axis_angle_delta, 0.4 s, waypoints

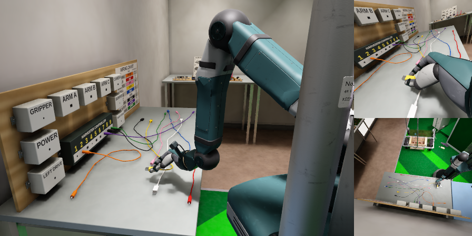R 485 325 54, 20 80 -56, 97 -25 0, 4, tips 16 33 125, 16 60 126, 6 45 64. Base. Camera -289 388 491, 93 -18 -31, -19 -98 -1

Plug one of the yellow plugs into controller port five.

position: 5.1 1.4 1.2; rotation: 0.11 0.00 0.99 0.7; gripper: 0.0; thumb: 0.0 0.8 -0.2; index: 0.1 -0.8 -0.2; middle: 0.1 0.0 0.0
base: 0.0 0.0 0.1
